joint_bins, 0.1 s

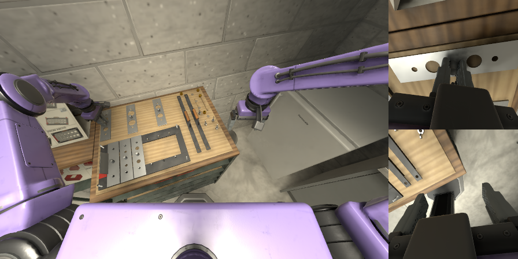R joints 165 16 16 125 -11 -56 45, 406 -196 198, 0 0 -100, 0 -100 0, 94. L joints 118 27 -12 67 13 -56 75, 544 510 29, 0 0 -100, 100 -3 0, 14. Torso joints 790. Base. Head 0 58. Camera 119 0 631, 53 0 -85, 0 -100 0

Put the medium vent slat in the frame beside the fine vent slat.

129 128 128 129 128 128 128 255 134 127 126 132 128 127 129 1 128 128 128 128 128 128
